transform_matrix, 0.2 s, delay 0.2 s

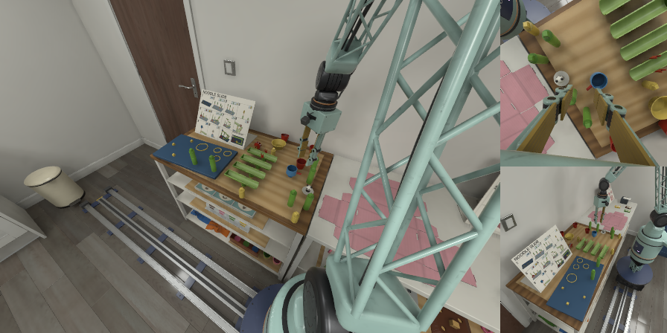R 527 -262 173, 1 2 -100, 100 5 1, 50. Base. Head -20 43. Camera 57 182 666, 69 -25 -68, -34 -94 0
matrix: -0.052 0.999 0.012 0.527 0.998 0.052 0.018 -0.262 0.017 0.013 -1.000 0.173; gripper: 0.050
base: 0.000 0.000 0.000
head: -0.348 0.752

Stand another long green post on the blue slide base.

matrix: -0.033 0.999 0.003 0.501 0.999 0.033 -0.001 -0.307 -0.001 0.003 -1.000 0.160
